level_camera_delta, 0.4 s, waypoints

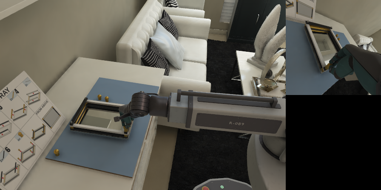R -57 741 712, 0 100 -1, -42 1 91, 4, tips 15 39 120, 23 58 122, 6 57 123, -8 31 74, -18 31 66. Base. Camera 839, 1 63 78, 100 -2 0

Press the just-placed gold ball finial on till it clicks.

R498506502500500500510t500492502i500507501m500508500r500501503l500500501 B500500500
